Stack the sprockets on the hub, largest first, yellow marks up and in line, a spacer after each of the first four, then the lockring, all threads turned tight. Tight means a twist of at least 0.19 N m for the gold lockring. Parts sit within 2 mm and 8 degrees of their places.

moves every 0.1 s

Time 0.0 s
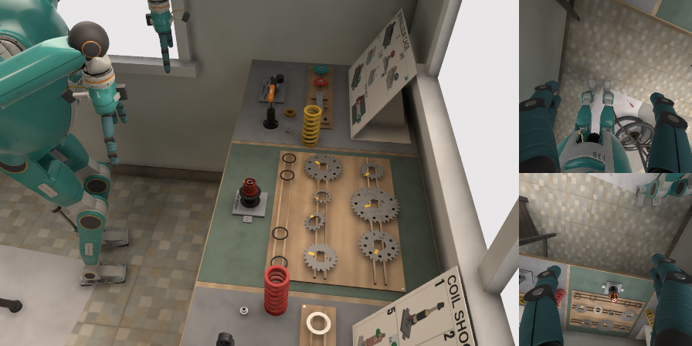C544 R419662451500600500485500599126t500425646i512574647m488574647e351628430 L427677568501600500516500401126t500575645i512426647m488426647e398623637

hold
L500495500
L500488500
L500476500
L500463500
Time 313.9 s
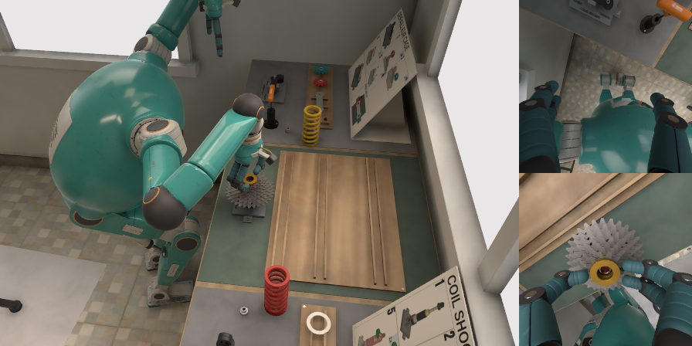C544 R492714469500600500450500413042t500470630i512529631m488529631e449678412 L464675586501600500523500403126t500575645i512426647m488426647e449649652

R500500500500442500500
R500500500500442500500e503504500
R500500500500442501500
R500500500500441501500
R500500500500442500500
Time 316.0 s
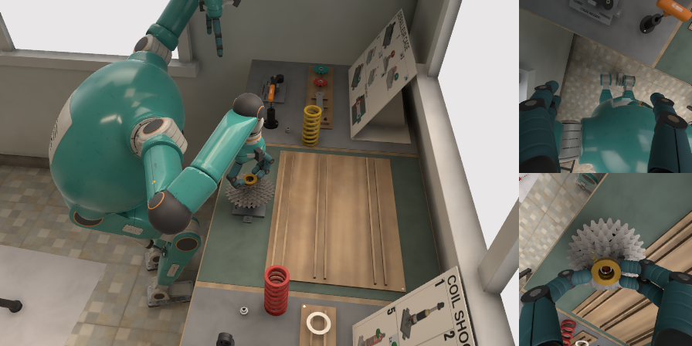C544 R492714469500600500578500563034t500474630i512525631m488525630e452681412 L464675586501600500523500403126t500575645i512426647m488426647e449649652

R500500500500525500500i500499500m500500501
R500500500500546500500t500502498i500498498m500498499
R500501500500556499500t500506497i500495498m500495498
R500501500499558499500t500509496i500493497m500493496e500499500
R500501500500558500500t500506498i500494498m500494498
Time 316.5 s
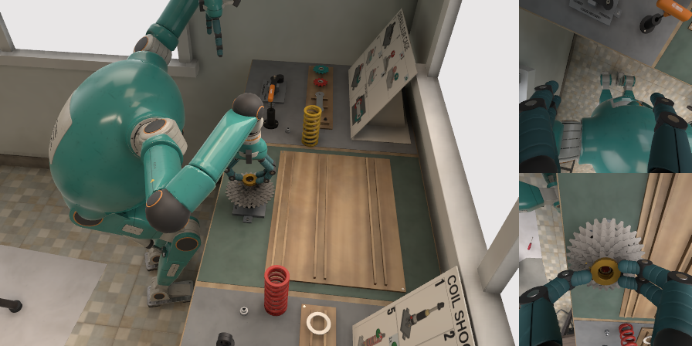C544 R492714469500600500599500489032t500474628i512524630m488523630e451680412 L464675586501600500523500403126t500575645i512426647m488426647e449649652

R500501500500558500500t500508498i500492498m500492498
R500501500500558500500m500492497e498500499
R500501500499558500500t500509497i500492497
R500501499499558500500
R500501499499558499500
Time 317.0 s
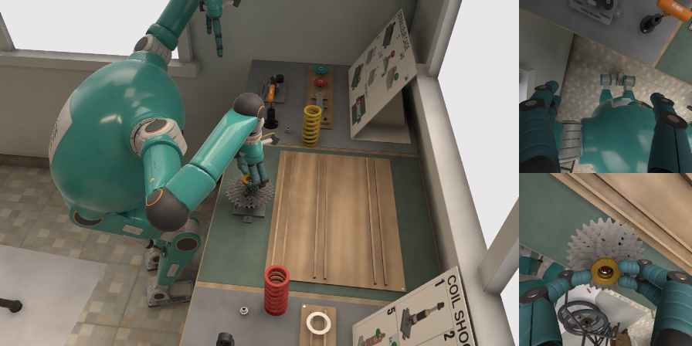C544 R492714469499600500538500407032t500474629i512523630m488523631e451679412 L464675586501600500523500403126t500575645i512426647m488426647e449649652

R500501499500558499500e498500500
R500501499500558499500
R500501499499558500500
R500501500499559500500
R500501499500558500500e499500500
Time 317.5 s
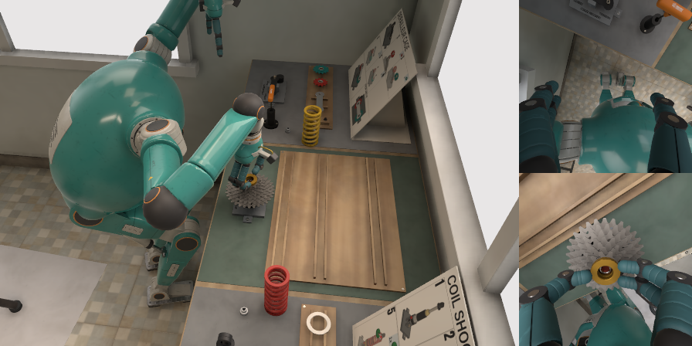C544 R492714469500600500445500417032t500474629i512523631m488523631e449678412 L464675586501600500523500403126t500575645i512426647m488426647e449649652

R500501499500558500500
R500502499499558500500
R500502499499558500500
R500501499500558500500
R500502499500558500500e499499501
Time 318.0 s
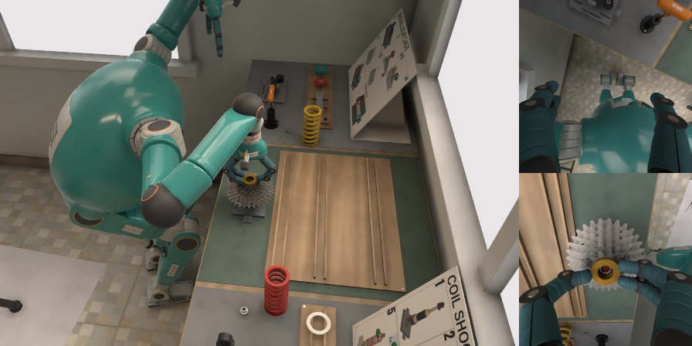C544 R492714469500600500402500520032t500474629i512523631m488523631e448677412 L464675586501600500523500403126t500575645i512426647m488426647e449649652

R500502499500558500500
R500502499500558500500
R500502499500559500500e498498500
R499502499500558500500
R499502499499558500500
